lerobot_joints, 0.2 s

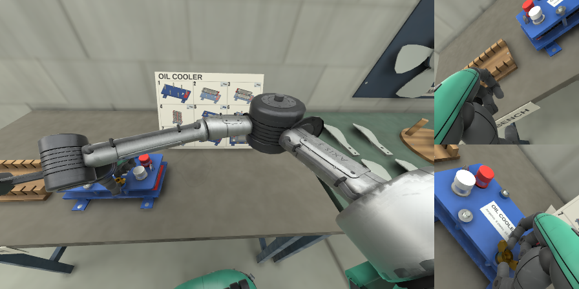R joints 94 0 -91 99 49 -91 91, 418 166 940, 0 0 -100, 99 13 0, 11, tips 18 27 107, 19 62 108, 7 45 63, -10 43 56, -22 42 51. L joints -22 38 65 131 76 -96 -15, 301 463 979, 0 0 -100, -99 17 0, 27, tips 16 -18 107, 16 -76 108, 7 -43 74, -10 -40 66, -22 -39 60. Torso joints 240. Base. Head -15 36. Camera 141 -23 1297, 70 -21 -68, -26 -97 3
{"right_j1.pos": 93.5, "right_j2.pos": 0.2, "right_j3.pos": -90.6, "right_j4.pos": 99.1, "right_j5.pos": 49.1, "right_j6.pos": -90.7, "right_j7.pos": 91.2, "right_grip.pos": 12, "right_thumb_x.pos": 17.7, "right_thumb_y.pos": 27.5, "right_thumb_z.pos": 107.4, "right_index_x.pos": 18.5, "right_index_y.pos": 62.4, "right_index_z.pos": 108.2, "right_middle_x.pos": 6.5, "right_middle_y.pos": 44.6, "right_middle_z.pos": 62.6, "right_ring_x.pos": -10.0, "right_ring_y.pos": 42.8, "right_ring_z.pos": 55.8, "right_little_x.pos": -21.9, "right_little_y.pos": 41.7, "right_little_z.pos": 51.1, "left_j1.pos": -21.9, "left_j2.pos": 38.4, "left_j3.pos": 65.2, "left_j4.pos": 130.5, "left_j5.pos": 75.9, "left_j6.pos": -95.9, "left_j7.pos": -15.1, "left_grip.pos": 28, "left_thumb_x.pos": 15.7, "left_thumb_y.pos": -17.7, "left_thumb_z.pos": 106.6, "left_index_x.pos": 16.1, "left_index_y.pos": -76.3, "left_index_z.pos": 107.8, "left_middle_x.pos": 6.6, "left_middle_y.pos": -43.4, "left_middle_z.pos": 74.2, "left_ring_x.pos": -9.8, "left_ring_y.pos": -40.0, "left_ring_z.pos": 65.8, "left_little_x.pos": -21.7, "left_little_y.pos": -38.8, "left_little_z.pos": 59.9, "t1.pos": 239.9, "forward.pos": 0.0, "left.pos": 0.0, "turn_left.pos": 0.0, "pan.pos": -15.1, "tilt.pos": 36.0}

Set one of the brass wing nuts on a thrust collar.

{"right_j1.pos": 94.7, "right_j2.pos": 0.8, "right_j3.pos": -88.5, "right_j4.pos": 99.7, "right_j5.pos": 50.6, "right_j6.pos": -92.2, "right_j7.pos": 90.0, "right_grip.pos": 23, "right_thumb_x.pos": 16.7, "right_thumb_y.pos": 20.5, "right_thumb_z.pos": 106.4, "right_index_x.pos": 16.5, "right_index_y.pos": 72.4, "right_index_z.pos": 107.2, "right_middle_x.pos": 6.5, "right_middle_y.pos": 42.6, "right_middle_z.pos": 69.6, "right_ring_x.pos": -10.0, "right_ring_y.pos": 41.8, "right_ring_z.pos": 59.8, "right_little_x.pos": -20.9, "right_little_y.pos": 38.7, "right_little_z.pos": 54.1, "left_j1.pos": -21.9, "left_j2.pos": 38.4, "left_j3.pos": 65.2, "left_j4.pos": 130.5, "left_j5.pos": 75.9, "left_j6.pos": -95.9, "left_j7.pos": -15.1, "left_grip.pos": 29, "left_thumb_x.pos": 15.8, "left_thumb_y.pos": -17.7, "left_thumb_z.pos": 106.6, "left_index_x.pos": 16.0, "left_index_y.pos": -76.2, "left_index_z.pos": 107.8, "left_middle_x.pos": 6.6, "left_middle_y.pos": -43.5, "left_middle_z.pos": 73.6, "left_ring_x.pos": -9.8, "left_ring_y.pos": -40.2, "left_ring_z.pos": 65.3, "left_little_x.pos": -21.5, "left_little_y.pos": -38.7, "left_little_z.pos": 59.9, "t1.pos": 239.9, "forward.pos": 0.1, "left.pos": -0.1, "turn_left.pos": 0.0, "pan.pos": -15.1, "tilt.pos": 36.0}
